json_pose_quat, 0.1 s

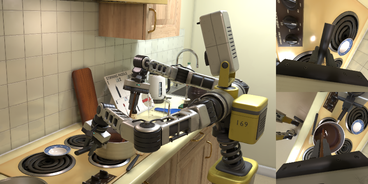R 402 176 239, 3 26 -97, 70 69 20, 9. L 465 402 93, 41 4 -91, 91 2 41, 23. Base. Camera -375 1341 673, 52 -81 -25, -83 -55 4
{"right": {"position": [0.402, 0.176, 0.239], "rotation": [0.035, -0.375, -0.918, -0.125], "gripper": 0.009}, "left": {"position": [0.465, 0.402, 0.093], "rotation": [0.137, 0.682, 0.699, 0.163], "gripper": 0.023}, "base": [0.000, 0.000, 0.000]}

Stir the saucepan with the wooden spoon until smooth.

{"right": {"position": [0.424, 0.197, 0.236], "rotation": [0.023, -0.372, -0.916, -0.150], "gripper": 0.000}, "left": {"position": [0.466, 0.402, 0.092], "rotation": [0.138, 0.680, 0.702, 0.163], "gripper": 0.017}}
